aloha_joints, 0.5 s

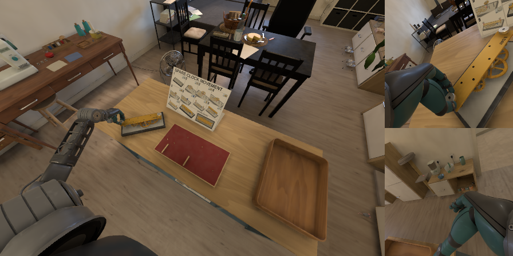R joints -56 11 68 144 55 -58 86, 254 -553 293, 78 25 -57, 9 -95 -29, 96, tips 15 -12 123, 21 106 124, 4 106 125, -13 107 122. L joints -31 38 44 94 48 -57 -2, 324 698 92, -1 0 -100, -88 -48 1, 18, tips 16 -31 124, 24 -63 125, 6 -64 125, -10 -41 58. Torso joints 417. Base. Head 36 59. Camera 215 40 786, 42 31 -85, 59 -81 0
[-0.534, 0.656, 0.775, 1.648, 0.841, -0.990, -0.038, 0.18, 0.016, -0.031, 0.124, 0.024, -0.063, 0.125, 0.006, -0.064, 0.125, -0.010, -0.041, 0.058, -0.975, 0.186, 1.195, 2.510, 0.953, -1.013, 1.508, 1.00, 0.015, -0.012, 0.123, 0.021, 0.106, 0.124, 0.004, 0.106, 0.125, -0.013, 0.107, 0.122, 0.417, 0.000, 0.000, 0.000, 0.629, 1.024]

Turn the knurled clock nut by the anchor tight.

[-0.403, 0.911, 0.662, 1.186, 1.573, -1.279, -1.293, 0.03, 0.014, -0.047, 0.119, 0.023, -0.056, 0.123, 0.006, -0.057, 0.123, -0.010, -0.041, 0.057, -0.973, 0.185, 1.191, 2.509, 0.948, -1.012, 1.509, 1.00, 0.015, -0.012, 0.123, 0.021, 0.106, 0.124, 0.004, 0.106, 0.125, -0.013, 0.107, 0.122, 0.418, 0.000, 0.000, 0.000, 0.628, 1.024]
